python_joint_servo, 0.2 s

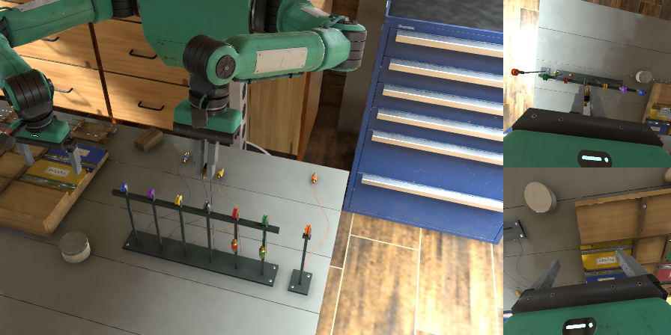R joints 93 33 -84 83 -88 98 -130, 668 -184 139, 0 0 -100, 0 -100 0, 110. L joints 110 28 -89 64 -87 94 -147, 761 218 303, 25 -2 -97, -6 -100 0, 12. Torso joints 517. Camera 1404 437 957, -71 -14 -69, -22 98 2
right.servo_j([1.625, 0.582, -1.463, 1.457, -1.543, 1.712, -2.261])
right.gripper.move(0.110)
left.servo_j([1.911, 0.492, -1.552, 1.118, -1.518, 1.647, -2.571])
left.gripper.move(0.012)
torso.move(0.517)

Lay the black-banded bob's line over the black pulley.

left.servo_j([1.909, 0.483, -1.553, 1.100, -1.519, 1.645, -2.581])
left.gripper.move(0.000)
